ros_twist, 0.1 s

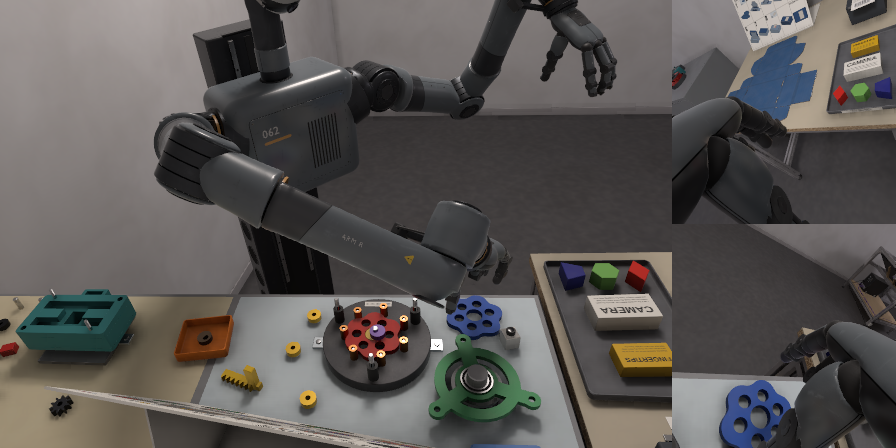R 530 71 89, -5 -2 -100, -29 96 -1, 65, tips 17 -9 123, 29 104 124, 6 40 65, -16 86 117. L 370 505 280, 0 0 -100, -100 0 0, 96, tips 17 13 122, 29 -106 123, 6 -107 125, -18 -107 121. Base. Camera 935 -372 663, -72 37 -58, 53 84 -12

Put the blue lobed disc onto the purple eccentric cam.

right_twist: {linear: {x: 0.007, y: 0.013, z: -0.110}, angular: {x: -0.03, y: -0.01, z: -0.24}}
right_gripper: {position: 0.065}
right_thumb: {thumb_x: 0.000, thumb_y: 0.000, thumb_z: 0.000}
right_index: {index_x: 0.003, index_y: 0.020, index_z: -0.011}
right_middle: {middle_x: 0.000, middle_y: 0.000, middle_z: 0.000}
right_ring: {ring_x: -0.001, ring_y: 0.016, ring_z: 0.009}
left_twist: {linear: {x: 0.000, y: 0.000, z: 0.000}, angular: {x: 0.00, y: 0.00, z: 0.00}}
left_gripper: {position: 0.096}
left_thumb: {thumb_x: 0.000, thumb_y: 0.000, thumb_z: 0.000}
left_index: {index_x: 0.000, index_y: 0.000, index_z: 0.000}
left_middle: {middle_x: 0.000, middle_y: 0.000, middle_z: 0.000}
left_ring: {ring_x: 0.000, ring_y: 0.000, ring_z: 0.000}
cmd_vel: {linear: {x: 0.000, y: 0.000}, angular: {z: 0.00}}
